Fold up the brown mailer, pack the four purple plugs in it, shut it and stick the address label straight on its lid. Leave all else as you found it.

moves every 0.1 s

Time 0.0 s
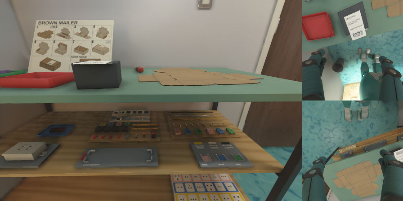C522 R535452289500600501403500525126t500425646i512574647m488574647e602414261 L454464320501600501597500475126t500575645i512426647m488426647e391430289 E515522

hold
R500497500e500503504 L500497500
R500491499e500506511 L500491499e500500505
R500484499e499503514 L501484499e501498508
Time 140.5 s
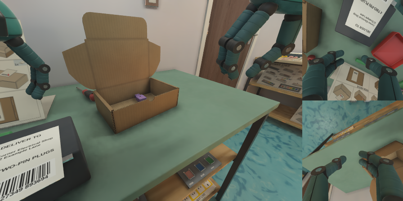C528 R545513305489597520401492486030t500476645i512523646m488523647e624459276 L440522294488599508452501412041t500530645i512471646m488471646e381463256 E493528

L451500477499491500500
L450500477499491500500
L450500477499491500500
L451500478499491500500
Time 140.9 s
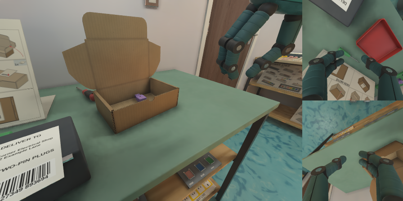C528 R545513305489597520401492486030t500476645i512523646m488523647e624459276 L418522283487599505464500407041t500530645i512471646m488471646e369455232 E493528

L451500478500491500500
L451500477500491500500
L451500476500491501500
L452500475499491501500
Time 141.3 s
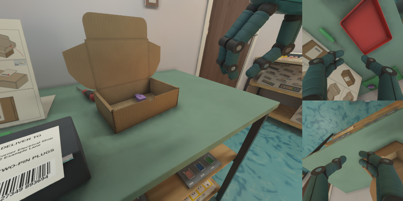C528 R545513305489597520401492486030t500476645i512523646m488523647e624459276 L397522273487599503478500403041t500530645i512471646m488471646e368443210 E493528

L452499475499491500500
L452499475500491500500e511479464
L452500474500491500500e511484469
L453500474500491500500
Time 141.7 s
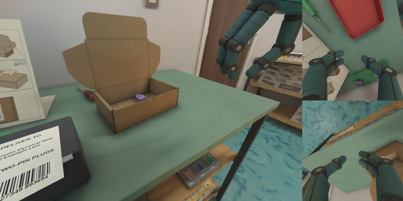C528 R545513305489597520401492486030t500476645i512523646m488523647e624459276 L375521262486599501491500400041t500530645i512471646m488471646e373434194 E493528

L453500473500491500500
L453500473500491501500
L453500473500491501500
L454500472500491500500
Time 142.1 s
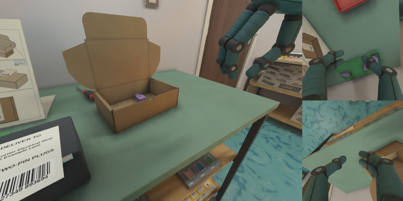C528 R545513305489597520401492486030t500476645i512523646m488523647e624459276 L355522250486599499505500400041t500530645i512471646m488471646e378428186 E493528

L455500471500492500500e503499490
L456501470499492501500e501502493
L458503472500492501500
L464511475500494500500
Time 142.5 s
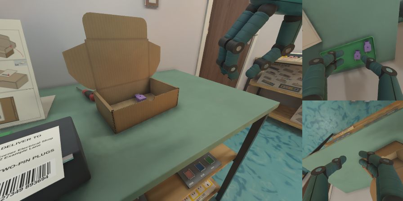C528 R545513305489597520401492486030t500476645i512523646m488523647e624459276 L335522237487599498518500402041t500530645i512471646m488471646e378429184 E493528

L470519479500496500500
L477529484
L483533488499499501500
L491522493
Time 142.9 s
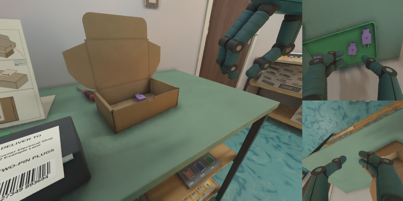C528 R545513305489597520401492486030t500476645i512523646m488523647e624459276 L324534229487599497522500402041t500530645i512471646m488471646e375433188 E493528

hold
hold
hold
L498509501500501500500
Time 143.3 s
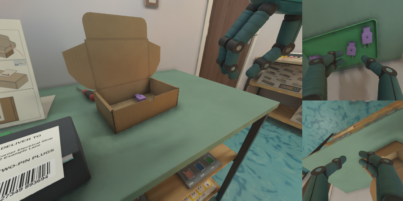C528 R545513305489597520401492486030t500476645i512523646m488523647e624459276 L324536228486599497522500402041t500530645i512471646m488471646e374434189 E493528

L497518501
L498520501500501500500
L499518500500501500500
L499517500
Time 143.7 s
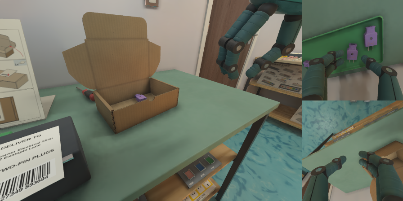C528 R545513305489597520401492486030t500476645i512523646m488523647e624459276 L323543229487599497520499402041t500530645i512471646m488471646e372437193 E493528

L499515500
L500509500
hold
hold
